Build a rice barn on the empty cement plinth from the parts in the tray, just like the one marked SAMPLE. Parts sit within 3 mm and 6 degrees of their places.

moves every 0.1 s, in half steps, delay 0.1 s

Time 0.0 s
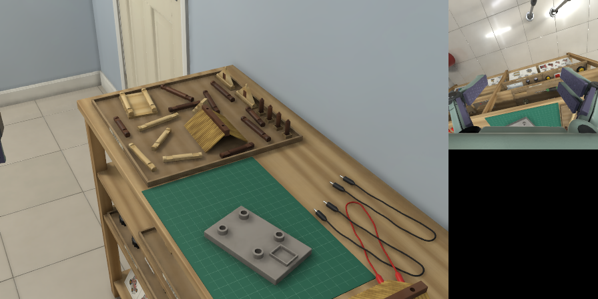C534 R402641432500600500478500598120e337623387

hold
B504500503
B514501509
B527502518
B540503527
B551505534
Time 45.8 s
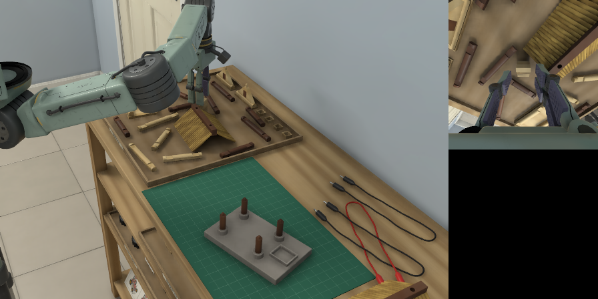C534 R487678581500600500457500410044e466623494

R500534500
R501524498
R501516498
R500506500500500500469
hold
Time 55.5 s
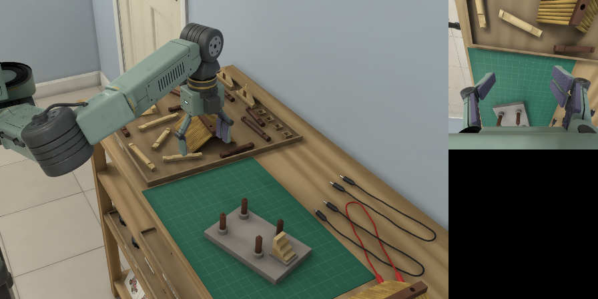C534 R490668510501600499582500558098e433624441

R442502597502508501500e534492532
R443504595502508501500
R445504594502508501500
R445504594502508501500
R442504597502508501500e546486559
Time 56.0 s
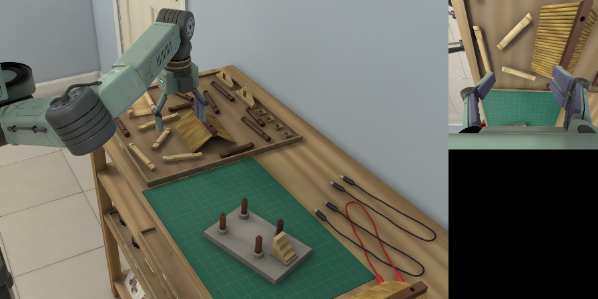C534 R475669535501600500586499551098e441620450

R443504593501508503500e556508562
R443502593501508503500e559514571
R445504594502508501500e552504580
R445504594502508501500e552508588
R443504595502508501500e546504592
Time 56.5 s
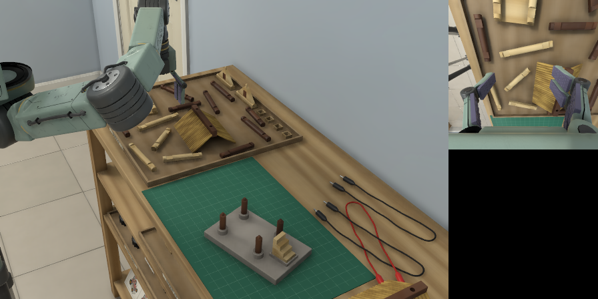C534 R459670560500600499590500544098e455619469

R443504595502508501500e544510600
R446506592500506500500e537512600
R447512588502506501500e525506598
R455518576502506501500
R465522558502506501500
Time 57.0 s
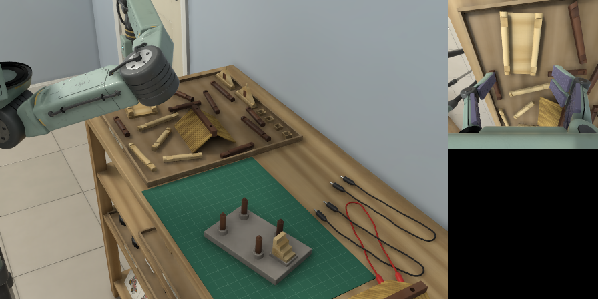C534 R445672585500600499592500538098e465620495

R478524537
R490524518
R498516506
R500506500
hold
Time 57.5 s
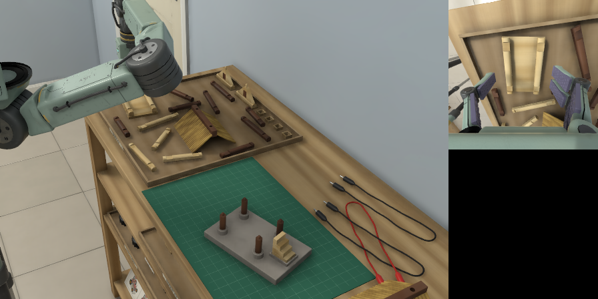C534 R440678592499600500593501536098e466621505

hold
hold
R500524500501500498500
R500544500
R500544500
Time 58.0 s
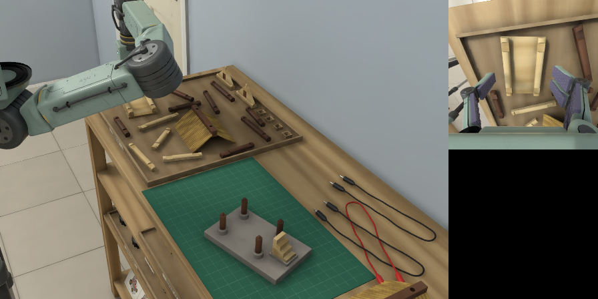C534 R440681592500600500593500536098e467621505

R500528500
R500516500
R500510500
hold
R500500500
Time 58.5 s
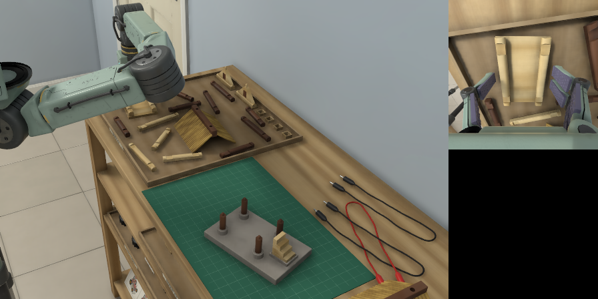C534 R440687592500600500593500536098e468624506

R500498500500500500468
R500500500
hold
hold
hold
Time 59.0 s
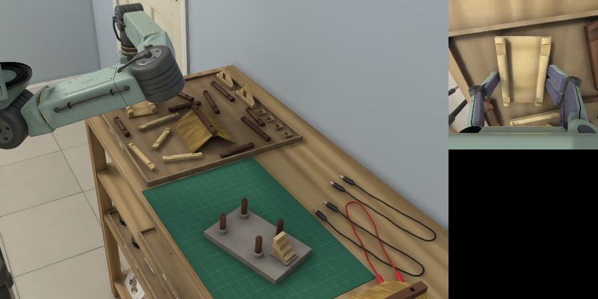C534 R440687592500600500593500536081e468624506

hold
hold
hold
hold
hold
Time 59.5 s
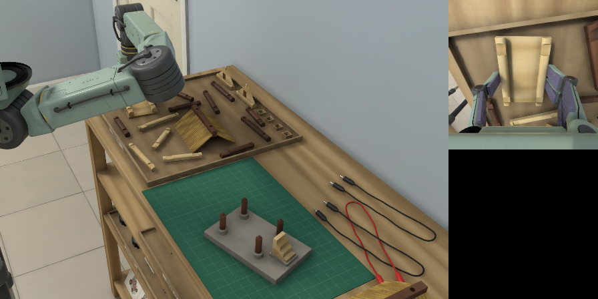C534 R440687592500600500593500536079e468624506

R503488497
R505474491
R515464471500498500500
R529462448500496500500
R543468425500492500500
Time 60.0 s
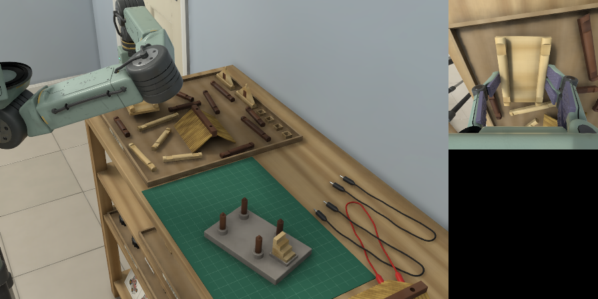C534 R443681587500600500593499537079e467623502

R549476411498492499500
R554482402497492501500
R554484404497490501500
R554486402498490499500
R555488400498490499500
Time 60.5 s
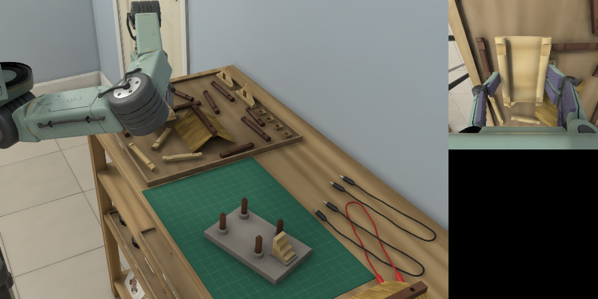C534 R456675563500600501589500545079e462626476

R554488402498492499500
R556488404498492499500e445496422
R557488401498490499500e440490426
R555486400497490501500e438488432
R554488402500492500500e438488443
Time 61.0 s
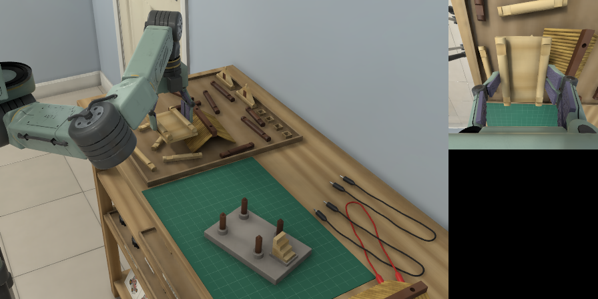C534 R471672537500600500585499552079e449629454

R554488402500492500500e445498449
R554488404498490499500e450494459
R556488402498490499500e450482467
R554488404498492499500e462492475
R554486402498492499500e472510476
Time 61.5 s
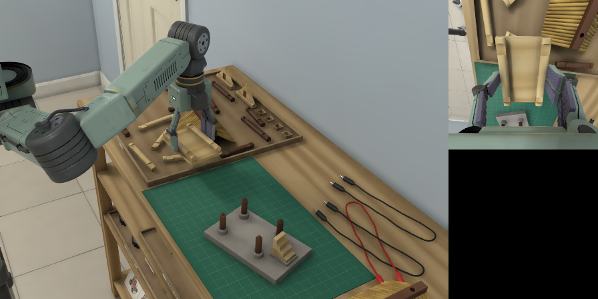C534 R485669511500600500580500559079e434627441

R556488402498492499500e472494483
R556488402498490499500e470474490
R554486402499490497500
R556486404499492497500
R557488401498492499500
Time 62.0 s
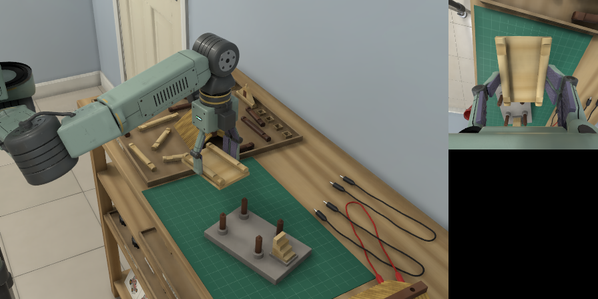C534 R500665485500600500575500566079e427626436

R554490404498492499500
R553494406499492497500
R552498409499492497500
R545508426498492499500
R533516448498494499500
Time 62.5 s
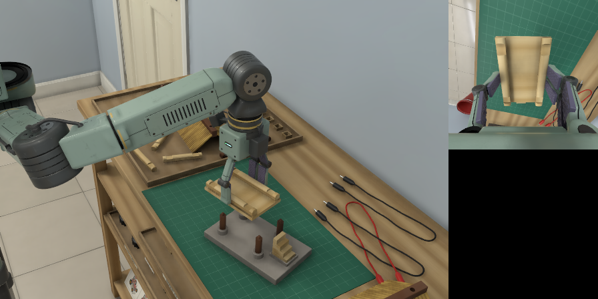C534 R514664459500600501570500571079e429628437

R519520473
R509520490
R503512499
hold
hold
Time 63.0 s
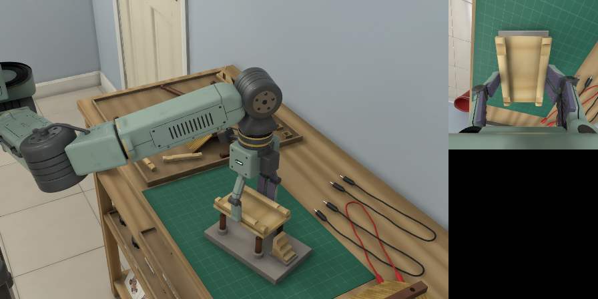C534 R517668454500600500569500573079e432631438

hold
R501508503
R501516503
R502518501
R500516500
R500512500
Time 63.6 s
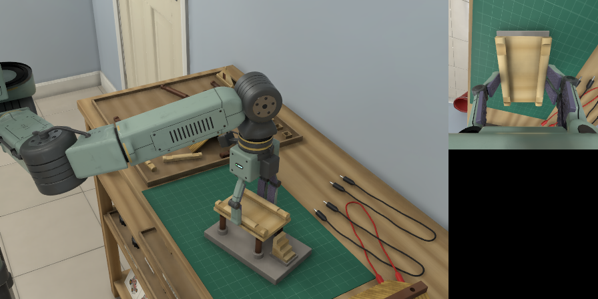C534 R517671454500600500569500573079e432632437

R500508500
R500504500
hold
hold
R500504500500498500519
hold
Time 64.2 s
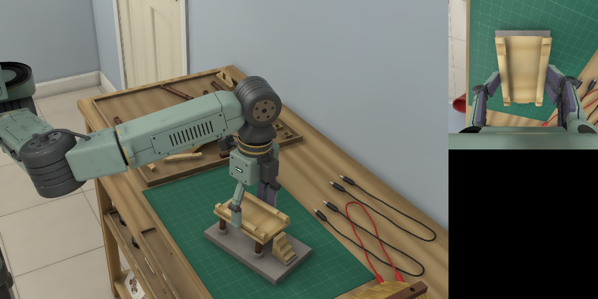C534 R517672454500600500569500573079e431633437

hold
hold
hold
hold
R500492500
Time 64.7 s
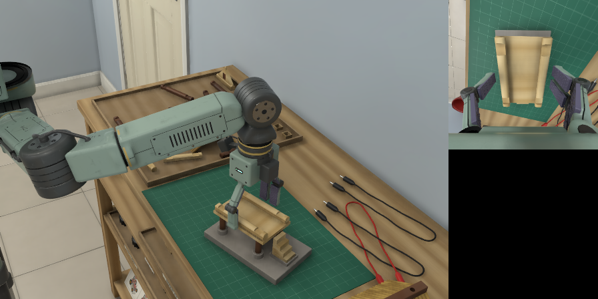C534 R517673454500600500568500573098e431633437

R500480500
R496470507500502500460
R486464519500502500460
R471466539500502500460
R454476559500504500460
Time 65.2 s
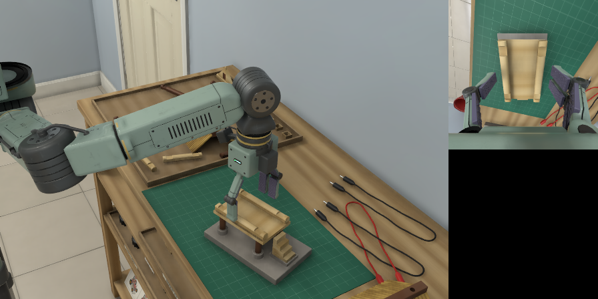C534 R516667456500600500569500573092e431630437

R440490575500508500460
R433498584499508502460
R433504586501508503460
R435506586502508501500
R435508584502508501500
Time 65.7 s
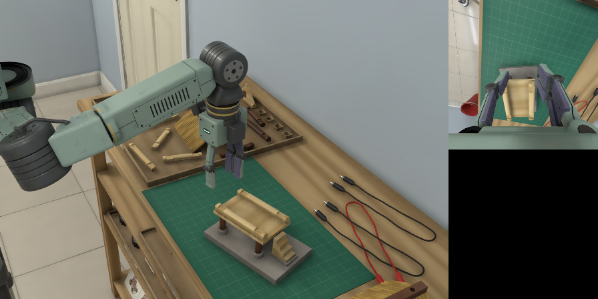C534 R501664475501600499573500569049e424627434

R435506586501508503500e491484501
R432508588501508503500e494480505
R432508590502508501500
R432508588502508501500
R432508588501508503500
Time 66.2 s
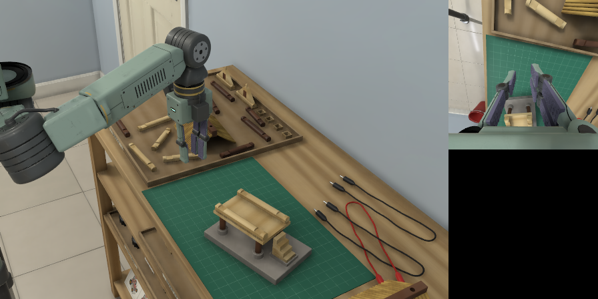C534 R484666498501600499577500563027e422623435

R432506588501508503500
R432508590502506501500
R432508590502508501500e540498525
R434508588502508501500e549500532
R434508588503508503500e559504540
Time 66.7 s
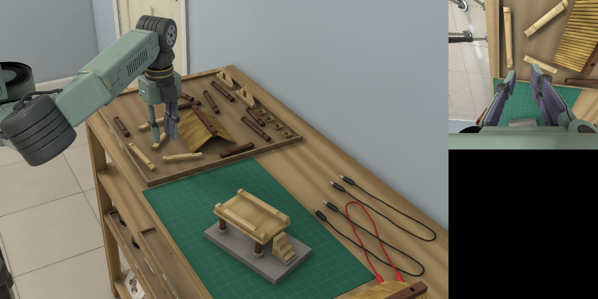C534 R466668521501600499582500558027e428618440

R432506588501508503500e562500549
R433508586502508501500e568506557
R432510588502506501500e572508569
R437512585502506501500e578514579
R439516581502508501500e568508584
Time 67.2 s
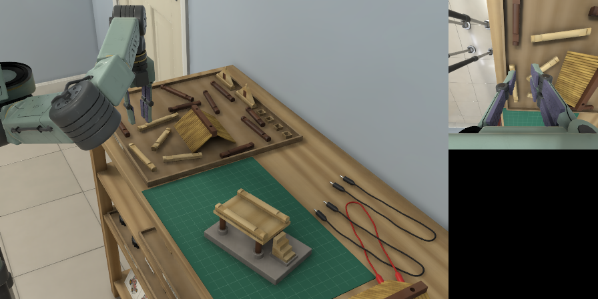C534 R448671544501600499585500552027e445618455

R447520567e559516580
R458526554501504503500e546518567
R474526536501504503500e528510545
R488524517
R496516505
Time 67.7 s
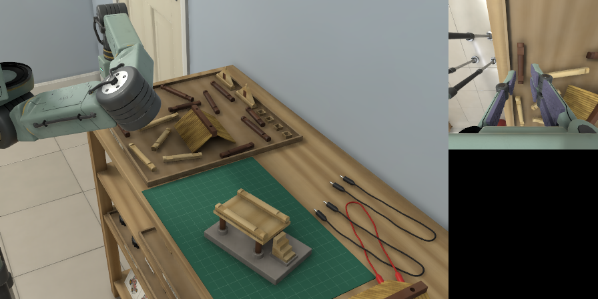C534 R435676560500600499588500547027e458621474

hold
hold
hold
R496522499501500498495
R495542496
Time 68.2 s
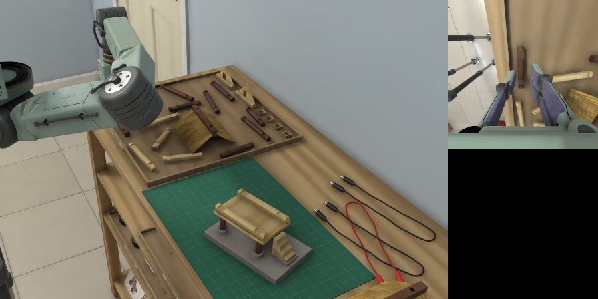C534 R435678561500600500588500547027e459622474

R497540497
R499526497
R500516500
R500510500
hold
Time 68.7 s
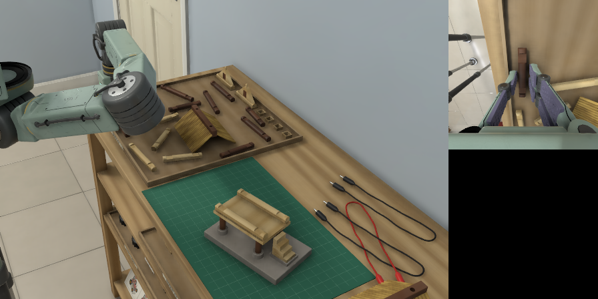C534 R434687560501600500588500547022e460624474

hold
R500500500500500500478
hold
hold
hold
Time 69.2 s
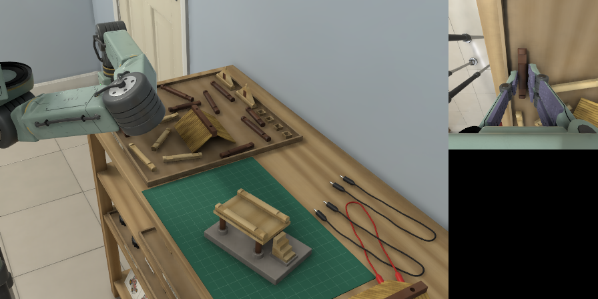C534 R434687560500600500588500547015e460625474

hold
hold
hold
hold
hold
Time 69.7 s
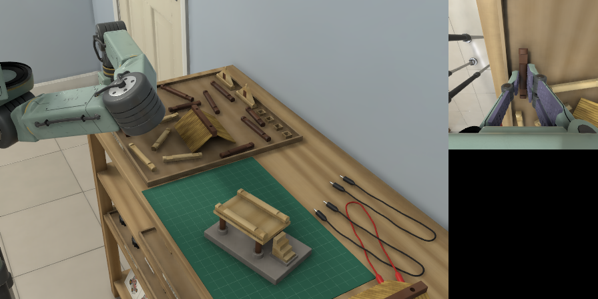C534 R434687560500600500588500547013e460625474

hold
R503486499
R507472492502502501500
R522462471500510500500
R537460449500518500500
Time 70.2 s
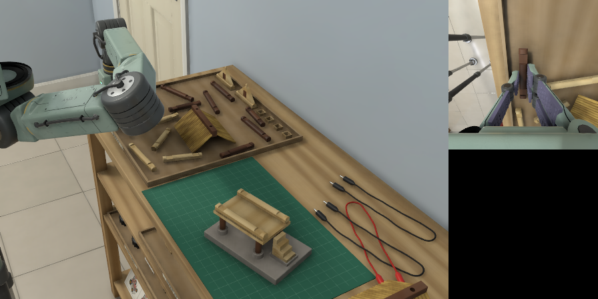C534 R435684560501600501588499547013e459624472

R554464429499526502500
R565470416499532502500
R568474410498534499500
R569478409498534499500
R568482410498532499500
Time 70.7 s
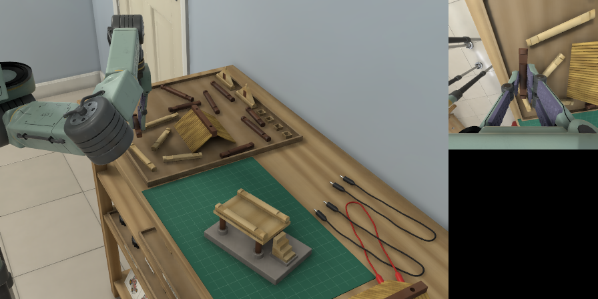C534 R449675541500600501597500524013e446627451

R568482412498532499500
R568480410498532499500
R569480409498534499500e434474464
R569482409498534499500e437464474
R568482410499532497500
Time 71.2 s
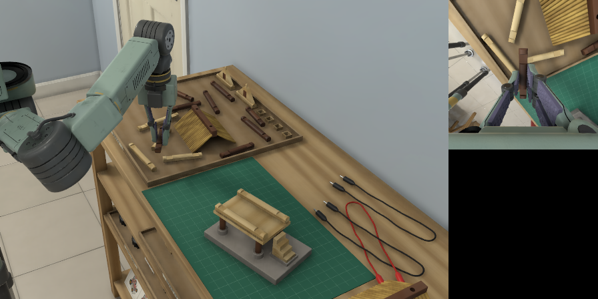C534 R467670517499600501600501494013e429628437

R570482411499532497500
R571482409498534499500
R568480410498534499500
R568480410498532499500
R571482409496532499500
